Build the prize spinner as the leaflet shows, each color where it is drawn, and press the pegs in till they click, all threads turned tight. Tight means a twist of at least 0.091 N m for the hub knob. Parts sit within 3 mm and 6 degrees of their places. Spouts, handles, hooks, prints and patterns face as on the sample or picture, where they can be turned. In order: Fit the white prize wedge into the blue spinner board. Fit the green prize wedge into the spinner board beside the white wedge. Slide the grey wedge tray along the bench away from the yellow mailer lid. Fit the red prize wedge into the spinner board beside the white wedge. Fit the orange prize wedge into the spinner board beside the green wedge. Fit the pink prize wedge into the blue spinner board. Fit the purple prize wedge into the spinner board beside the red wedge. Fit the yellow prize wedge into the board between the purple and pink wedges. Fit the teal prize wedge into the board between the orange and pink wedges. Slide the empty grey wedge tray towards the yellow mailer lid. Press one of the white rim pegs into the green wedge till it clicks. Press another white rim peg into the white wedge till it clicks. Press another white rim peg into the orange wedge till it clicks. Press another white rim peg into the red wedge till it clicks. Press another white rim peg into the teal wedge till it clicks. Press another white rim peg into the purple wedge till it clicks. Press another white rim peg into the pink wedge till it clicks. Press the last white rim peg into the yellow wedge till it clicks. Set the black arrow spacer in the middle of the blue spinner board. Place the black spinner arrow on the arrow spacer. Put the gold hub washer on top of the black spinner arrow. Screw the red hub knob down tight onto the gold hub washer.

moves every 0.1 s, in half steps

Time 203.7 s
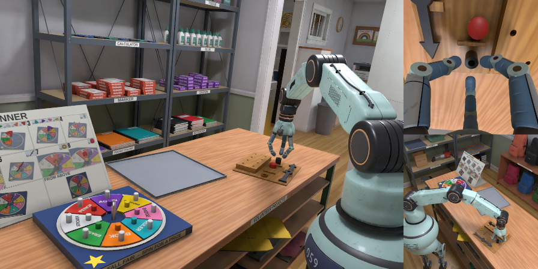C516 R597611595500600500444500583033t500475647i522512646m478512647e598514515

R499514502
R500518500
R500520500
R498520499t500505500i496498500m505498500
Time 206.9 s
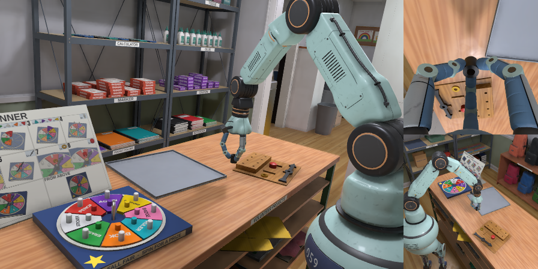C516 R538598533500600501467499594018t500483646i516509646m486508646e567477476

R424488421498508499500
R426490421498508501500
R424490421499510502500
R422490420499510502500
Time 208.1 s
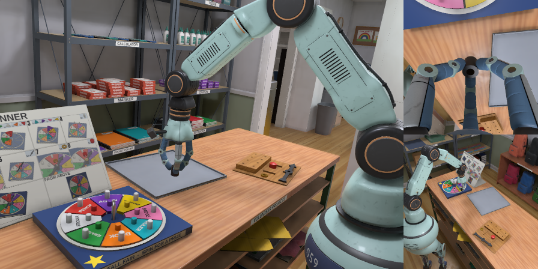C516 R487593482500600501487499599018t500483646i516509646m486508646e547477449

R424498421500510500500
R422500418499508502500
R424502421499508502500
R423502423499510502500
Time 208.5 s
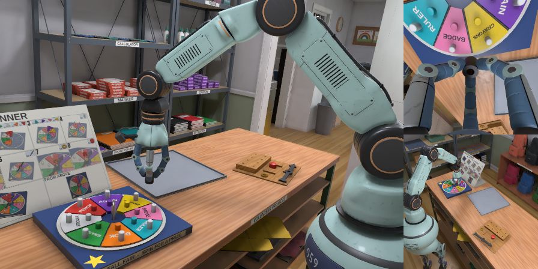C516 R471593464500600501494499600018t500483646i515509646m486508646e539482442

R425504423498510501500
R433508430498508499500
R445512440500506500500
R463514462499504502500
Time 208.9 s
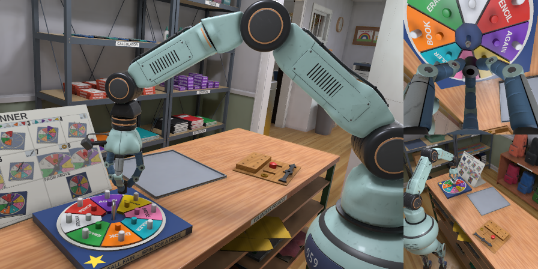C516 R456594449501600501500499600018t500483646i515509646m486508646e531491436

R481514480
R492508493
R498502499
hold
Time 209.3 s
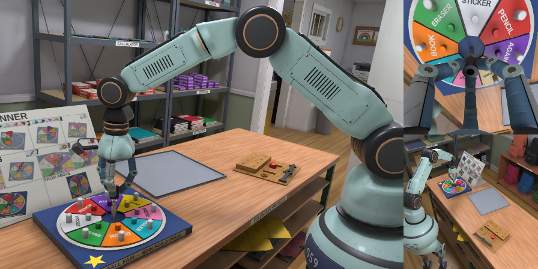C516 R453596447500600501501499600018t500483646i515509646m486508646e529493435

hold
R499504502
R499510502498500499500
R499514502496500499500
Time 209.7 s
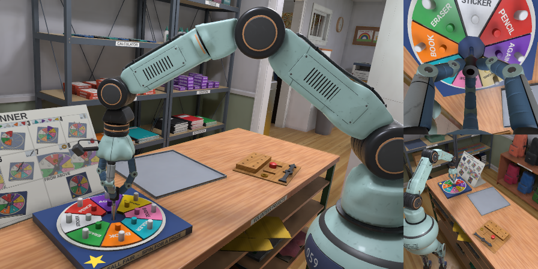C516 R453597447500600500501500600018t500483646i515509646m486508646e529494435

R499518502
R499520502498500501500
R500520500t500511494i488493494
R500522500
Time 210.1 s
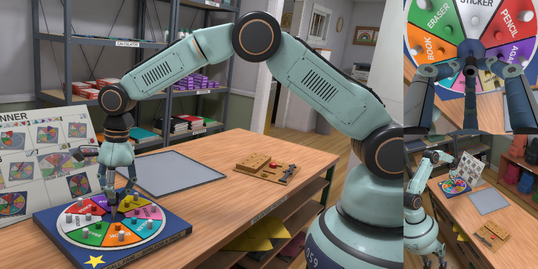C516 R453602447500600498501502600018t500483646i516509646m486508646e528496436

R500526500
R500528500
R500528500
R500530500
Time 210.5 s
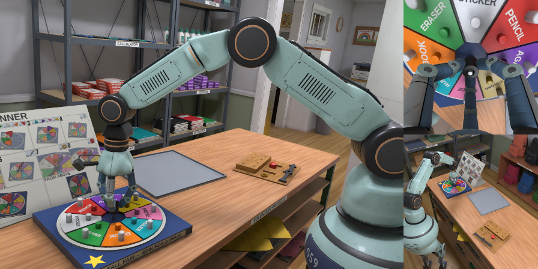C516 R453608447500600498501502600018t500483646i516509646m486508646e526499436

R500530500
R500524500
R500516500
R500508500
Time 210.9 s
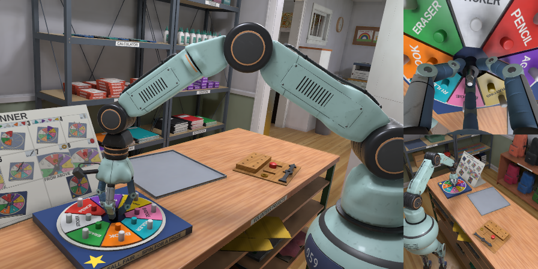C516 R453612447500600498501502600018t500483646i516509646m486508646e524502436

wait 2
Rt500506498i494496497m506496497
Rt500501500i499500500m501500500
Rt500498500i502501500m498501500
Rt500496500i504502500m496502500
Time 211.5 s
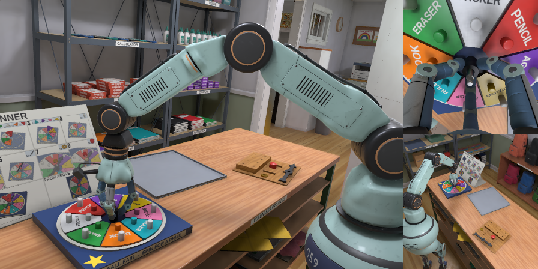C516 R453612447500600498501502600022t500481646i517509646m484509647e524502436

Rt500494500i505503500m493504500
Rt500494500i505503500
Rt500497500i503502500m496503500
Rt500499500m499501500
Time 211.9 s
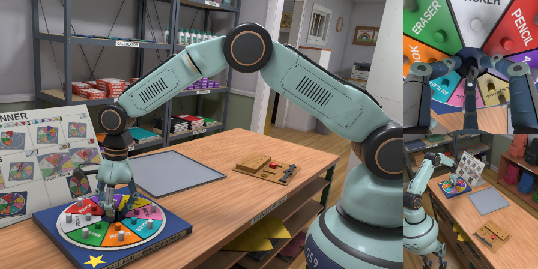C516 R453613447500600498501502600034t500475646i522512646m478512647e524502436

R500494500t500492500i506504500m494504500
R502484501m494504500
R508468507
R518448516i503502501
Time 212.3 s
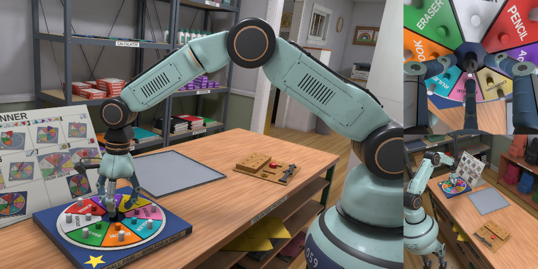C516 R454607448500600498501502600047t500468646i527516646m473516647e526499436

R533444529
R552456543501500498500
R569472556
R579488563
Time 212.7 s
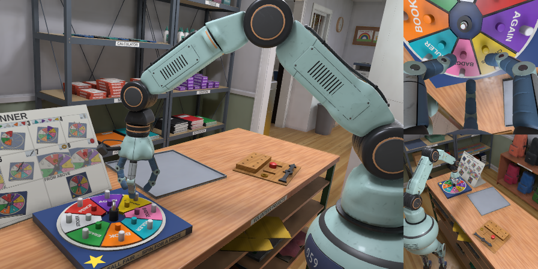C516 R467599458500600498501502600049t500467646i528516647m472516647e534488440

R584500567
R584504567
R586502570
R586502570
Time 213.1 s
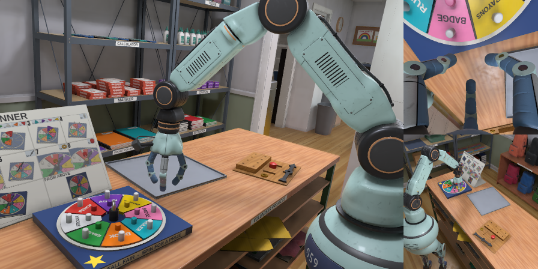C516 R485600473500600498501502600049t500467646i528516647m472516647e543480446

R586504570
R586504570502500499500
R584502567
R584502567
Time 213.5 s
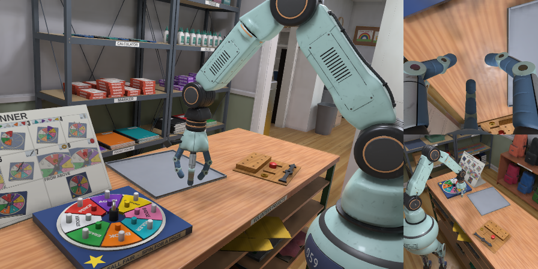C516 R504600488500600499501501600049t500467646i528516647m472516647e551475453

R586504570
R586504570
R586504570
R586502568
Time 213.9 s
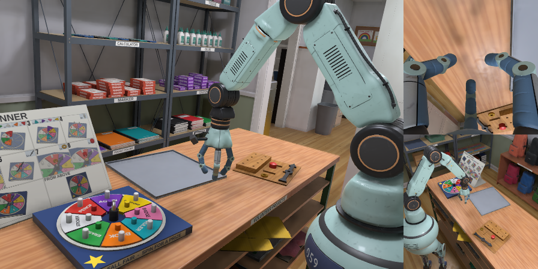C516 R523601502500600498501502600049t500467646i528516647m472516647e559473460

R584502567
R584504569
R584504569502500499500
R586504570
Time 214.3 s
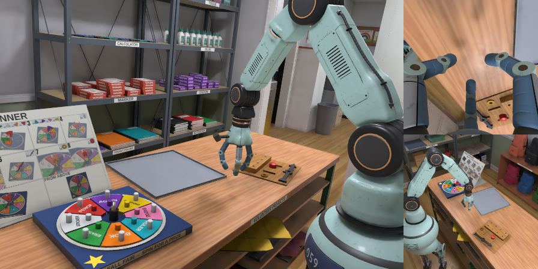C516 R541602517500600499501501600049t500467646i528516647m472516647e566472468

R587506570
R587506570
R586506570
R584508567
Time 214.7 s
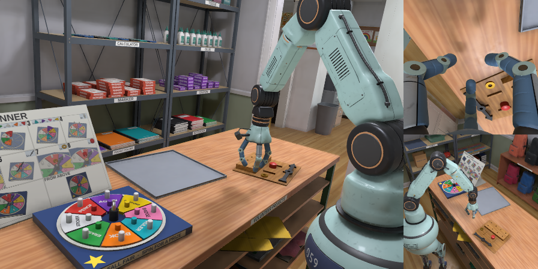C516 R560603532500600499501501600049t500467646i528516647m472516647e575474478

R584508567
R584510567
R586512570502500501500
R586512570
